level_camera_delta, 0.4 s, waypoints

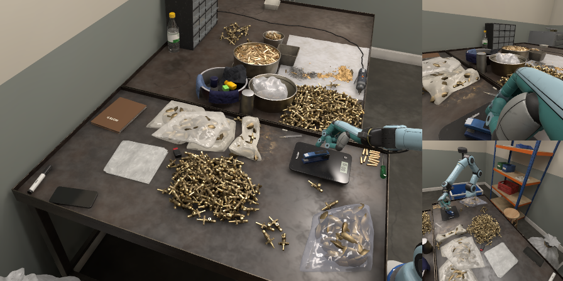R 423 905 1011, -60 80 4, -23 -22 95, 0, tips 28 55 98, 20 63 150, 7 52 93, -12 48 84, -28 46 74. Camera 1737, 1 66 75, 100 -2 0

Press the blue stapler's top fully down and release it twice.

R483507491t497497498i500494498m500500495r500500495l501500497
